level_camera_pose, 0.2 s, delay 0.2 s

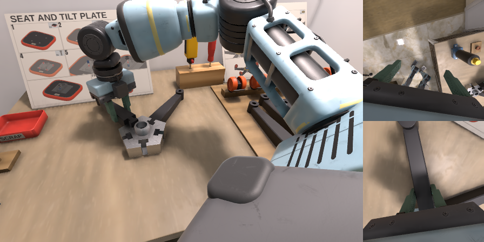R -182 322 412, 0 100 -1, 64 0 77, 37. L -437 86 -79, 0 100 1, 21 -1 98, 110. Base. Head -52 40. Camera 361, 0 65 76, 100 0 0
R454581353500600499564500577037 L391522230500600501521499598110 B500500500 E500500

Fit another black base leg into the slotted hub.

R454583353500600499564500577000
